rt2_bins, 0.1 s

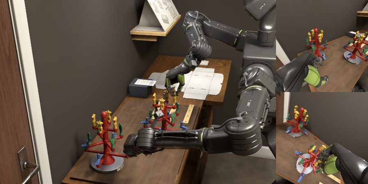R 370 20 252, 1 1 -100, 100 0 1, 4, tips 15 37 124, 25 54 126, 5 56 125, -10 43 56, -22 42 51. L 414 352 165, -19 -58 -79, -95 31 0, 23, tips 15 -20 125, 15 -73 125, 7 -43 74, -10 -41 66, -22 -39 60. Base. Camera 82 1457 926, 27 -87 -42, -96 -29 -3

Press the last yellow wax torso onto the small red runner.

0 128 129 126 127 126 121 255 128 128 128 128 128 128 128 128 128 128 128 128 128 128 128 128 128 128 128 128 128 194 128 128 128 128 128 128 128 128 128 128 128 128 128 128 128 128 128 128
